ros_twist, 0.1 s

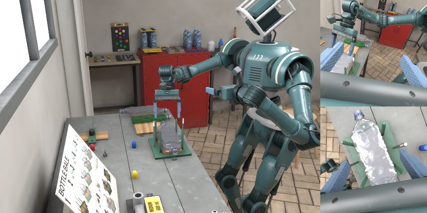R 550 -10 164, 14 38 -91, 94 -34 1, 97. L 407 216 343, -1 -99 -16, -100 2 -4, 110. Base. Camera 1054 1232 728, -33 -87 -36, -93 36 -2

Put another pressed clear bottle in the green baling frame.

right_twist: {linear: {x: 0.029, y: -0.216, z: 0.028}, angular: {x: 0.00, y: -0.01, z: -0.65}}
right_gripper: {position: 0.097}
left_twist: {linear: {x: 0.000, y: 0.000, z: 0.000}, angular: {x: 0.00, y: 0.00, z: 0.00}}
left_gripper: {position: 0.110}
cmd_vel: {linear: {x: 0.000, y: 0.000}, angular: {z: 0.00}}
